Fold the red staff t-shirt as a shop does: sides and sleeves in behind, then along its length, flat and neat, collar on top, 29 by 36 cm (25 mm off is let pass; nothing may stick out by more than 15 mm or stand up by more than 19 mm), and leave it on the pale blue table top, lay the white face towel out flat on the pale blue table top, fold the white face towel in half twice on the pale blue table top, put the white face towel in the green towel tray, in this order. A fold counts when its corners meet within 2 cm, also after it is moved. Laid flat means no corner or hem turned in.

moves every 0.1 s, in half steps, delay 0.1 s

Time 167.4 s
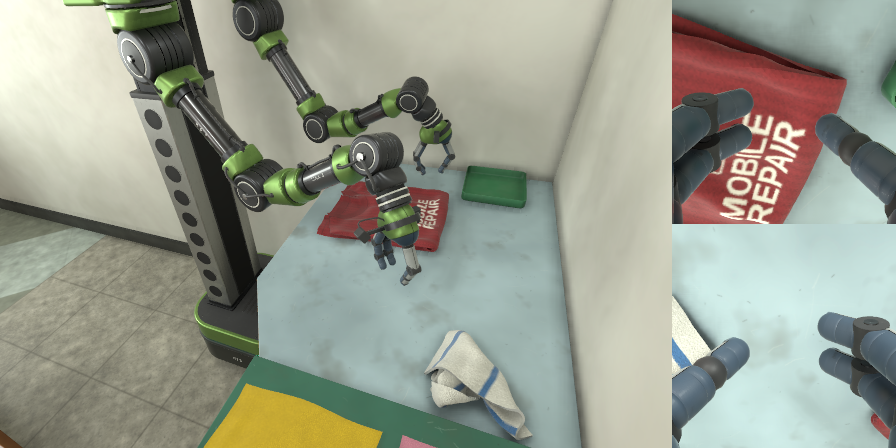C537 R523633385500600500452500588040t500471646i512528647m488528646e450614443 L566641504501600500599499487036t500527646i512474647m488474647e483621550

L476444530
L484460522
hold
L495490506
hold
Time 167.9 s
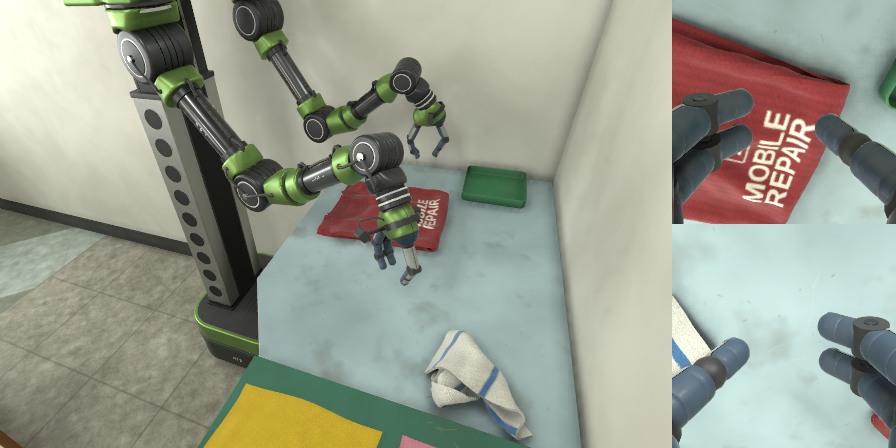C537 R524633385500600500452500588040t500471646i512528647m488528646e450614443 L562631509500600500599500487036t500527645i512474647m488474647e483622551

hold
R499498502
R499498504 B500499500
R500498506 B500498500
R500498508 B501497500
R501498510 B501496500
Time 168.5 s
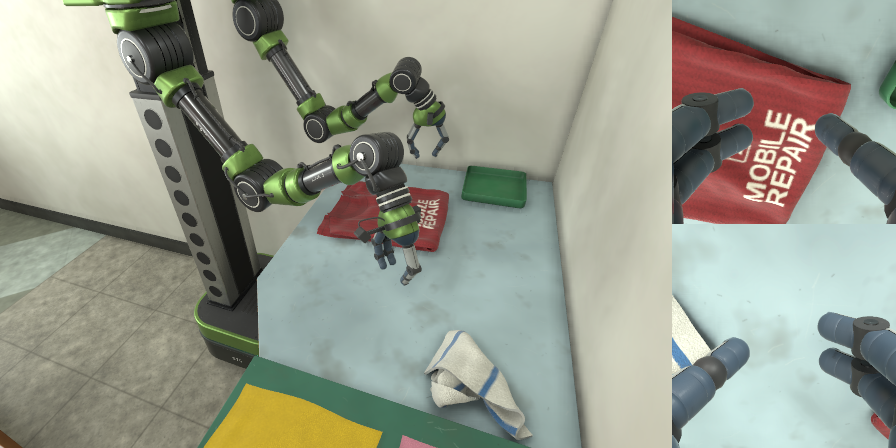C537 R524633385500600499452500588040t500471646i512528647m488528646e450614443 L562631508500600500599500487036t500527645i512474647m488474647e483622551

R502498512 B501495500
R503498516 B500494500
R501498518 B501493500
R502498520 B501492500
R502498520 B501492500
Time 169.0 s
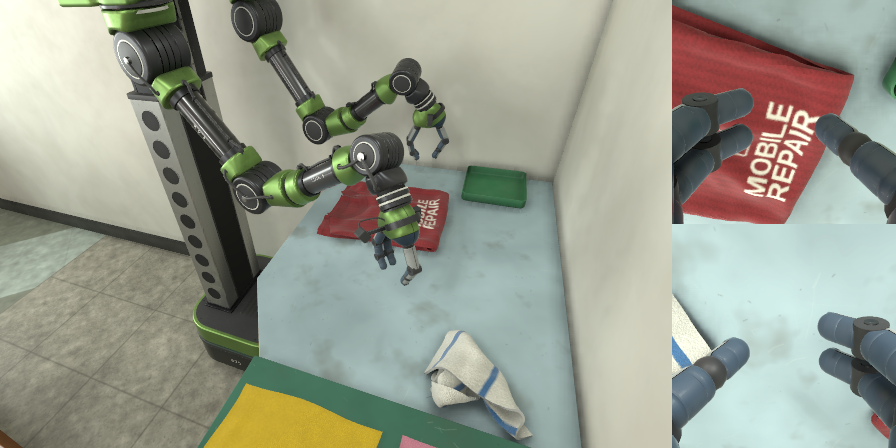C537 R524632385500600499452500588040t500471646i512528647m488528646e449615442 L561631505500600500599500487036t500527645i512474647m488474647e482622548

R504498522 B501491500
R504498526 B501490500
R505498530 B502489500
R505498530 B502488500
R505498532 B502487500
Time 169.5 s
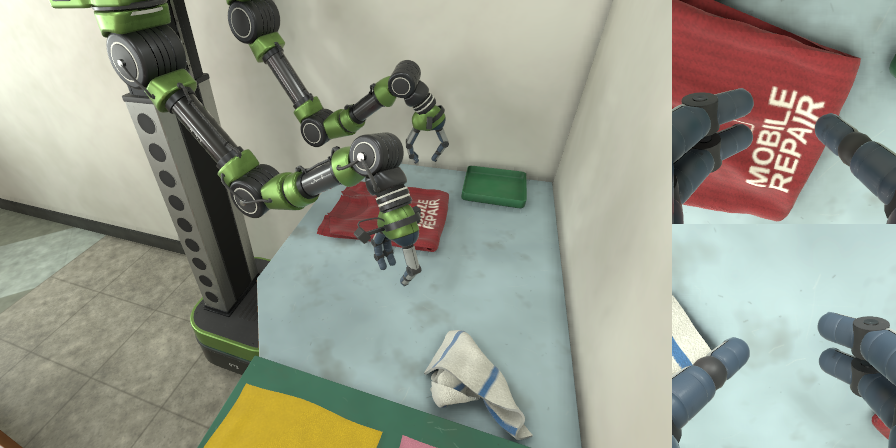C537 R523633385500600499452500588040t500471646i512528647m488528646e448616439 L560631500500600500599500487036t500527645i512474647m488474647e481622543

R508498533 B501487500
R507498536 B502486500
R507498538 B502485500
R507498538 B502485500
R508500539 B502485500
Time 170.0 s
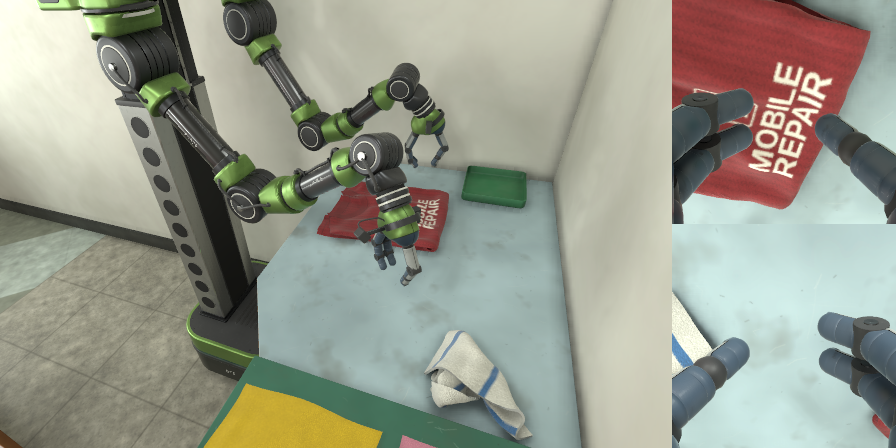C537 R524632385500600499452501588040t500471646i512528647m488528646e447616435 L558631493500600500599500487036t500527645i512474647m488474647e479622536

R508498539 B502484500
R509498543 B502483500
R508498541 B502483500
R507498544 B502483500
R509498543 B502483500
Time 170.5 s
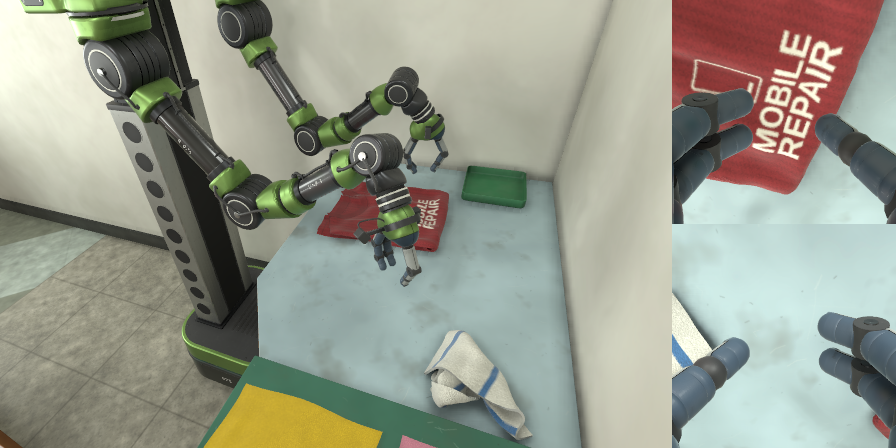C537 R523633384500600499452501588040t500471646i512528647m488528646e445617431 L556631485500600500599500487036t500527645i512474647m488474647e477622528

R509498545 B503483500
R509498545 B503482500
R509498545 B502482500
R509500543 B502482500
R507498544 B502482500
